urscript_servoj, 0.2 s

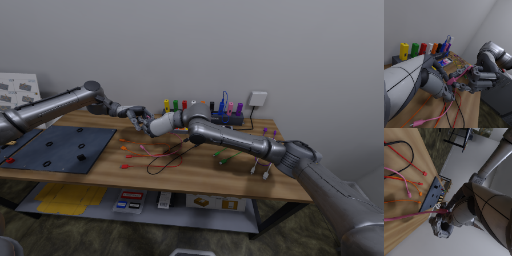R joints 59 24 -59 113 62 -33 -76, 565 221 173, 62 71 -33, -76 65 -4, 2, tips 17 38 134, 17 65 135, 7 49 68, -11 46 60. L joints 52 71 -50 94 147 -60 -6, 573 230 150, -55 -67 -50, -77 64 0, 4, tips 17 -37 122, 19 -65 123, 7 -49 68, -11 -47 60. Torso joints 652. Base. Head 4 42. Camera 139 8 557, 74 5 -68, 7 -100 0
servoj([1.0213, 0.4212, -1.0345, 1.9652, 1.0898, -0.5767, -1.3217]) # right
rq_move(250) # right
set_thumb([0.017, 0.038, 0.134]) # right
set_index([0.017, 0.065, 0.135]) # right
set_middle([0.007, 0.049, 0.068]) # right
set_ring([-0.011, 0.046, 0.060]) # right
servoj([0.9058, 1.2470, -0.8801, 1.6388, 2.5655, -1.0429, -0.1022]) # left
rq_move(246) # left
set_thumb([0.017, -0.037, 0.122]) # left
set_index([0.019, -0.065, 0.123]) # left
set_middle([0.007, -0.049, 0.068]) # left
set_ring([-0.011, -0.047, 0.060]) # left
set_torso([0.652])
set_base([0.000, 0.000, 0.0000])
set_head([0.0742, 0.7369])

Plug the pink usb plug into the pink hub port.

rq_move(255) # right
set_thumb([0.022, 0.074, 0.117]) # right
set_index([0.024, 0.031, 0.118]) # right
set_middle([0.007, 0.049, 0.067]) # right
set_ring([-0.011, 0.047, 0.060]) # right
servoj([0.9066, 1.2473, -0.8809, 1.6402, 2.5644, -1.0415, -0.1009]) # left
rq_move(244) # left
set_thumb([0.017, -0.036, 0.122]) # left
set_middle([0.007, -0.048, 0.068]) # left
set_base([0.000, 0.000, -0.0003])
set_head([0.0730, 0.7369])
